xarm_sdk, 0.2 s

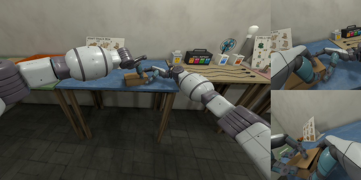R 999 -101 832, -16 88 -44, 96 25 14, 111, tips 22 -10 152, 30 126 155, 6 117 155. L 946 -79 877, 14 -40 -91, -99 1 -15, 13, tips 22 -37 153, 22 -86 155, 8 -54 93. Base. Head -2 36. Camera 266 -4 1238, 81 -3 -59, -4 -100 0
right.set_servo_cartesian([998.7, -101.3, 832.0, 162.3, -62.6, 120.2])
right.set_gripper_position(796)
right.move_thumb(21.6, -10.2, 152.2)
right.move_index(29.9, 126.0, 154.6)
right.move_middle(5.9, 117.3, 154.9)
left.set_servo_cartesian([946.0, -79.1, 876.6, -170.5, -23.3, -94.2])
left.set_gripper_position(93)
left.move_thumb(21.8, -36.7, 153.0)
left.move_index(22.2, -86.4, 155.4)
left.move_middle(8.4, -53.9, 92.9)
base.move(0.0, 0.0, 0.0)
head.move(-2.4, 36.0)

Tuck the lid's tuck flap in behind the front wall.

right.set_servo_cartesian([999.3, -101.1, 831.1, 162.3, -62.7, 120.2])
right.set_gripper_position(781)
right.move_thumb(21.6, -11.2, 152.2)
right.move_index(29.9, 127.0, 154.6)
right.move_middle(5.9, 118.3, 154.9)
left.set_servo_cartesian([940.0, -79.7, 865.5, -169.9, -22.7, -94.9])
left.set_gripper_position(91)
left.move_thumb(21.8, -32.7, 153.0)
left.move_index(23.2, -79.4, 154.4)
left.move_middle(8.3, -54.2, 92.5)
